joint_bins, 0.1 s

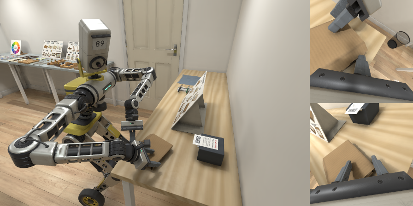R joints 2 87 -11 112 -70 37 -21, 460 -319 46, 57 52 -63, 55 -82 -18, 60. L joints 100 -9 -104 95 -109 40 43, 335 -248 37, 17 -62 -77, -97 -26 0, 0. Torso joints 258. Base. Camera 553 -823 606, -16 87 -48, 98 18 0

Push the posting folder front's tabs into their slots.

125 136 125 131 136 119 124 138 127 127 127 127 126 127 129 1 128 128 128 128
